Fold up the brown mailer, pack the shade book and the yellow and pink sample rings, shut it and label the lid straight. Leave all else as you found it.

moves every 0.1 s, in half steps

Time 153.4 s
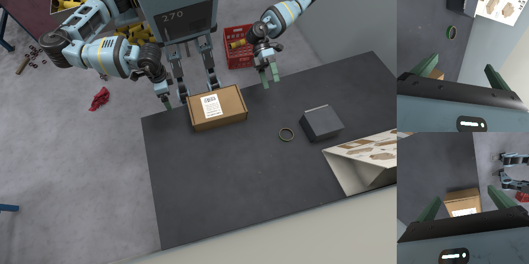C565 R448682372501600497476503597110e372619385 L553686382522543413511410458110e600660480

done
